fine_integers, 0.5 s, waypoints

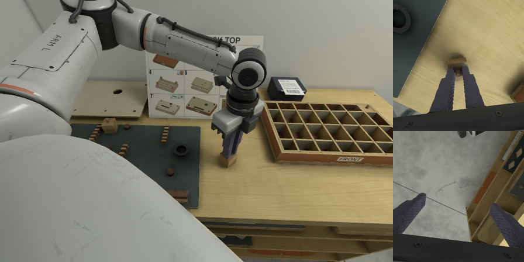R 335 -367 161, 0 0 -100, 53 85 0, 128. L 431 186 54, 0 0 -100, 98 -19 0, 17. Base. Head 41 46. Camera 130 53 466, 52 46 -72, 66 -75 0
33488,-36725,16147,8707,30154,38,12800,43084,18559,5369,-24208,-19977,-39,1658,0,0,0,7217,8029

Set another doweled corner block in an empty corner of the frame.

33482,-36728,16126,8708,30159,37,12800,43089,18540,7557,-24212,-19975,-45,0,1,-2,-2,7211,8029
